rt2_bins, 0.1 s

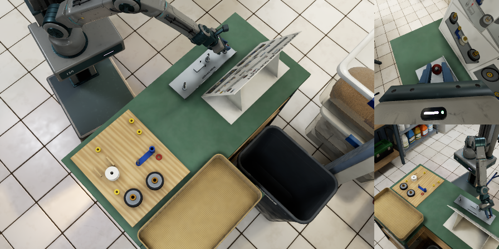R 436 620 67, 11 66 -74, 98 -18 -1, 25. Base. Camera 1082 -72 1486, -27 21 -94, 53 84 4

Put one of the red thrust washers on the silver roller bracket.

0 128 128 124 128 128 128 255 128 128 128
